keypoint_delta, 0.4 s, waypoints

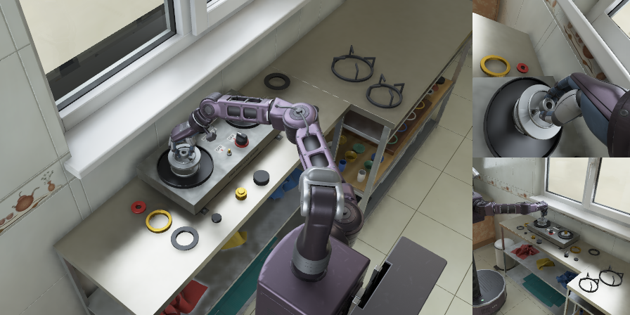R -157 1107 1025, 0 100 0, -100 0 -2, 20, tips 13 20 104, 20 52 105, 5 53 105, -9 36 47, -18 35 43. Base. Camera 1232, 0 74 67, 100 0 0

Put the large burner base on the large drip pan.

R498501498487499500516499501t502519495i498490496m500492497r500500500l500500500 B500500500
